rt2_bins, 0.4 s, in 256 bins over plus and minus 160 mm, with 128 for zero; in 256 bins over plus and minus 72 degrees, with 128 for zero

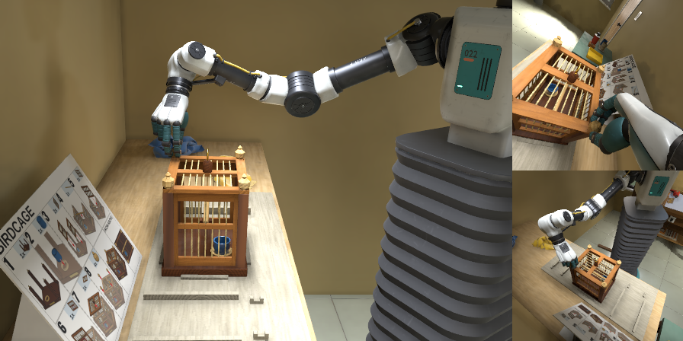R 531 -478 243, 0 0 -100, 70 71 0, 15, tips 13 32 124, 24 61 125, 5 62 125, -10 41 58, -21 40 53. Base. Camera 1028 574 621, -54 -77 -34, -83 56 5

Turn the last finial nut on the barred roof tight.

0 128 128 128 127 128 89 255 128 127 128 128 128 128 128 128 128 127 129 127 128 129 127 128 128 128
